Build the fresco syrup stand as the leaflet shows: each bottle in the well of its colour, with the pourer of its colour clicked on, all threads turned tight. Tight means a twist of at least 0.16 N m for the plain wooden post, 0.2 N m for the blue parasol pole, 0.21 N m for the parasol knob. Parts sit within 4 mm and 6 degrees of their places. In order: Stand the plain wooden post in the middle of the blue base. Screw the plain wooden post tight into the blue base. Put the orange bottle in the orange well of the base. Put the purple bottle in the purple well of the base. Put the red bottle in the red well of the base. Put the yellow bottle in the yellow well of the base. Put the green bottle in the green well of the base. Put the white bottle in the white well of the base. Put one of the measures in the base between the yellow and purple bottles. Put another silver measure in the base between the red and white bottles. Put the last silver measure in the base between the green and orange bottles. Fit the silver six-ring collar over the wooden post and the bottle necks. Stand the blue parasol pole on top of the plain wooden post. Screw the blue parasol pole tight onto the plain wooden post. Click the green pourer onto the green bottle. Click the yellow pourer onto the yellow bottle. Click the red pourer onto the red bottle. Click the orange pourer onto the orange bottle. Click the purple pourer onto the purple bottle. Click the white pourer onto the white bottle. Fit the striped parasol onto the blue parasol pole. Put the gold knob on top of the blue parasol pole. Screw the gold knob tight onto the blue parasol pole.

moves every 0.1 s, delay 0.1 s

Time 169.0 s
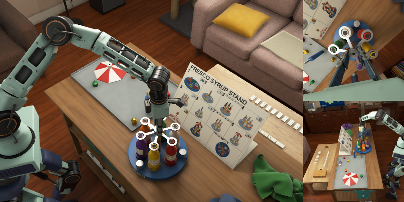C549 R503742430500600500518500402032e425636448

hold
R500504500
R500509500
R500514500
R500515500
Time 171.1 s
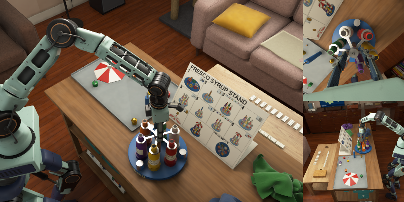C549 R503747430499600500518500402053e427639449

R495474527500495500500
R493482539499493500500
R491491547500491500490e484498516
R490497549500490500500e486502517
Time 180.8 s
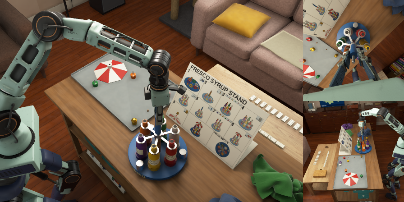C549 R503724430500600500506500400024e420630446

R500502500500554499500e500512516
R500502501499554499500
R500502501499554500500
R500502500500554500500e502514514
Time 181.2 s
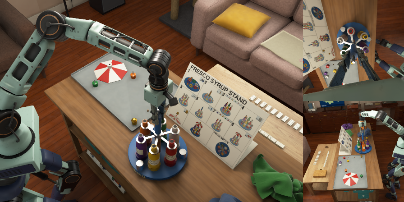C549 R503724430500600499432499427024e420635453

R500502500500554500500
R500502501500553499500
R500502501500553499500e501516514
R500502501500553499500
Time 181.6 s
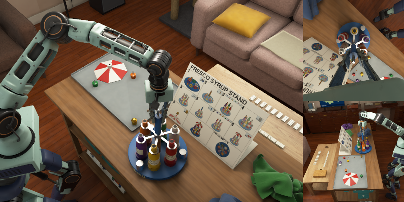C549 R503724430500600500400500508024e421643459

R501502501500554500500
R501502501500554499500e502516511
R500502501499553499500
R500502501499553499500
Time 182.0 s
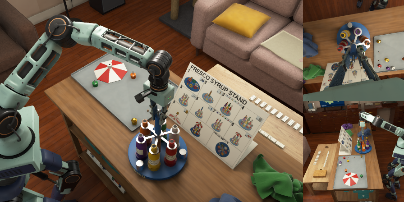C549 R503724430500600500430500571024e422647462

R501502500500554499500e502515509
R501502500499551499500
R501502501499531500500
hold
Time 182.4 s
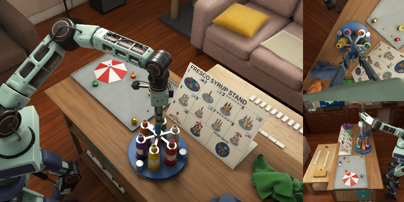C549 R503724430500600500496500600024e423653466

hold
hold
R500502500499500500512
hold
hold
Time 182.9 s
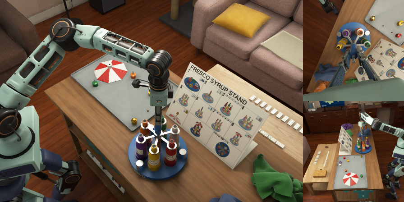C549 R503724430500600500500500600025e423653466

hold
hold
hold
R501500500500488500500
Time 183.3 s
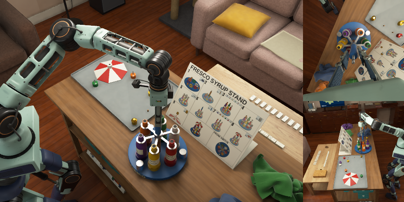C549 R503725430500600499500501600036e423654466

R500500500500466500500e499493497
R500500500500451500500
R500500500500446500500
R500500500500445501500e498487492
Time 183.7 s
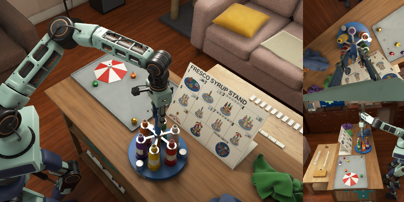C549 R503725430500600499448501585036e422651465

R500500500500446501500
R500500500500446500500
R500499499500445500500e498486490
R500499500500445500500
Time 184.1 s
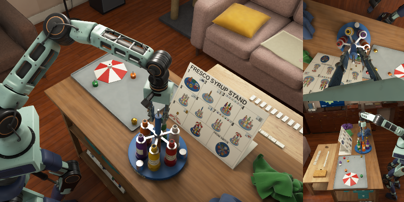C549 R503725430500600499402500520036e421644461

R500500501500444501500
R500500500500446501500e499488489
R500500500500446500500
R500500500500445500500
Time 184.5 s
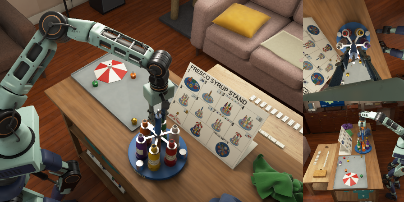C549 R503725430500600499420499440036e421638456

R500499499500446500500e499489487
R500499500500445500500
R500500500500446500500
R500500500500446501500
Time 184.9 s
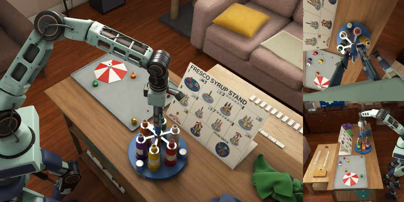C549 R503725430500600499491499400036e420633450

R500500499500446501500e501492487
R501500500500445500500
R500500501500445500500
R500500500500445500500
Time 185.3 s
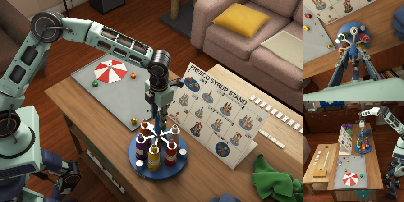C549 R503725430500600499567500426036e421628443

R500500500500444500500e500493487
R500500499500445500500
R500500500500447500500
R500499500500446500500
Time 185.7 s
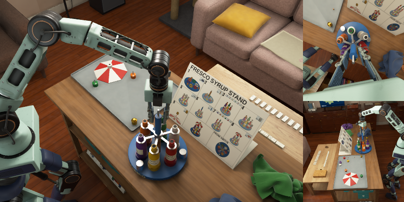C549 R503725430500600499600500501036e421625436

R500500500500446500500e501496488
R500500500500445500500
R500500500499445500500
R500499500500457500500
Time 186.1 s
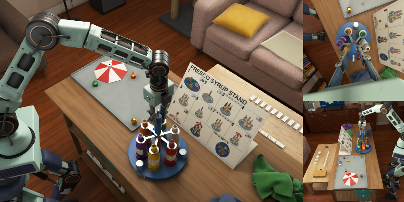C549 R503725430500600499567500574036e421623430

R500500500500480500500
hold
hold
R500500500500501500463
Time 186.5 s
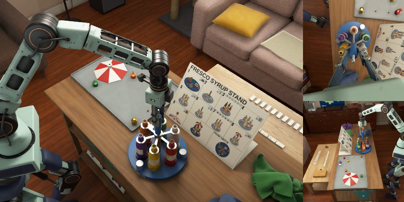C549 R503725430500600499544501590036e421622427

hold
hold
hold
hold
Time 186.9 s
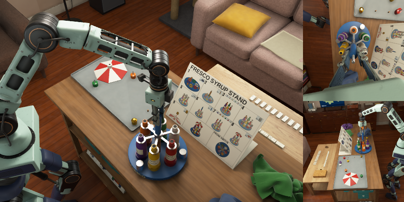C549 R503725430500600499544501590025e421622427

hold
R500500500500512500500
R500500500500534500500e499503511
R500500500500550500500
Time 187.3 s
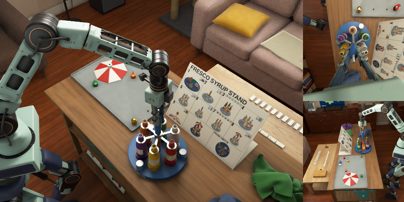C549 R503725430500600499564501577024e421622429

R500500501500554500500
R500500501500555500500e499505515
R500500501500555499500
R500500501500555499500
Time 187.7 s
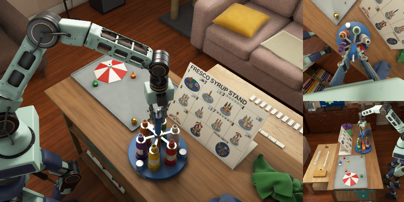C549 R503725430499600499599501516024e421624434

R500500501500556499500e498507516
R501500501500555499500
R501500501500554499500
R501500500500555499500e499508516
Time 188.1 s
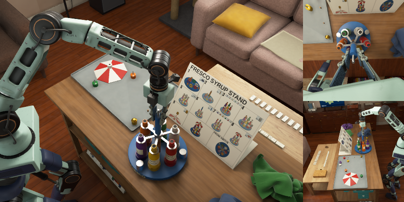C549 R503725430499600499578500437024e421627440

R501500501500555499500
R501500501499555499500
R501500500499555499500e499511517
R501500500499554499500
